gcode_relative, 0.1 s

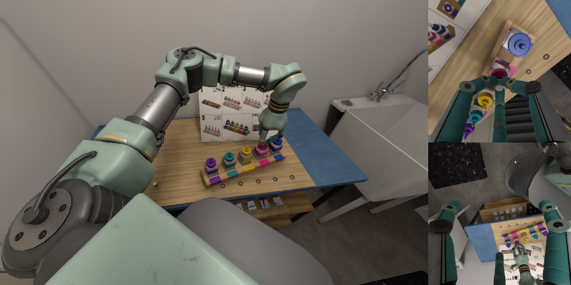R 269 -233 438, 0 0 -100, 0 100 0, 142, tips 0 -82 147, 71 41 147, -71 41 147. L 533 83 146, 0 1 -100, 36 -93 -1, 9, tips 0 12 146, 11 -6 145, -11 -6 146. Base. Head 32 47. Camera 92 42 559, 57 37 -73, 54 -84 0

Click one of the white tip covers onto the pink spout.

T2 G91 G1 X-0.3 Y-0.1 Z-2.2 A0.0 B0.0 C0.0 S0.0
